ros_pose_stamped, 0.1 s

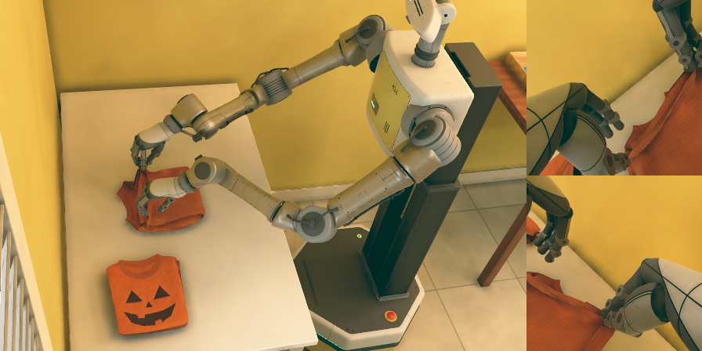R 823 -105 885, 29 10 -95, 90 30 31, 0, tips 18 46 135, 26 52 135, 5 54 137, -11 52 131. L 810 55 868, 24 -2 -97, -97 8 -24, 32, tips 15 -26 133, 27 -75 138, 5 -73 136, -11 -73 132. Base. Camera 932 1303 2365, -23 -65 -72, -97 21 12
right_pose: {position: {x: 0.8234, y: -0.1046, z: 0.8850}, orientation: {x: 0.576, y: 0.802, z: 0.128, w: 0.091}}
right_gripper: {position: 0.0000}
right_thumb: {thumb_x: 0.0177, thumb_y: 0.0455, thumb_z: 0.1346}
right_index: {index_x: 0.0256, index_y: 0.0520, index_z: 0.1351}
right_middle: {middle_x: 0.0054, middle_y: 0.0538, middle_z: 0.1367}
right_ring: {ring_x: -0.0112, ring_y: 0.0517, ring_z: 0.1312}
left_pose: {position: {x: 0.8100, y: 0.0551, z: 0.8675}, orientation: {x: -0.672, y: 0.731, z: -0.088, w: 0.083}}
left_gripper: {position: 0.0323}
left_thumb: {thumb_x: 0.0145, thumb_y: -0.0255, thumb_z: 0.1333}
left_index: {index_x: 0.0271, index_y: -0.0749, index_z: 0.1375}
left_middle: {middle_x: 0.0053, middle_y: -0.0731, middle_z: 0.1357}
left_ring: {ring_x: -0.0111, ring_y: -0.0734, ring_z: 0.1315}
base: {forward: 0.0000, left: 0.0000, turn_left: 0.000}

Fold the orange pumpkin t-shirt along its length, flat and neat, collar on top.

right_pose: {position: {x: 0.8207, y: -0.1041, z: 0.8897}, orientation: {x: 0.570, y: 0.807, z: 0.128, w: 0.090}}
right_thumb: {thumb_x: 0.0225, thumb_y: 0.0827, thumb_z: 0.1140}
right_index: {index_x: 0.0188, index_y: 0.0316, index_z: 0.1245}
right_middle: {middle_x: 0.0052, middle_y: 0.0398, middle_z: 0.1285}
left_pose: {position: {x: 0.8197, y: 0.0512, z: 0.8610}, orientation: {x: -0.674, y: 0.733, z: -0.066, w: 0.061}}
left_gripper: {position: 0.0400}
left_thumb: {thumb_x: 0.0139, thumb_y: -0.0222, thumb_z: 0.1329}
left_index: {index_x: 0.0260, index_y: -0.0789, index_z: 0.1355}
left_middle: {middle_x: 0.0063, middle_y: -0.0771, middle_z: 0.1356}
left_ring: {ring_x: -0.0111, ring_y: -0.0773, ring_z: 0.1315}
base: {forward: 0.0001, left: 0.0000, turn_left: 0.000}
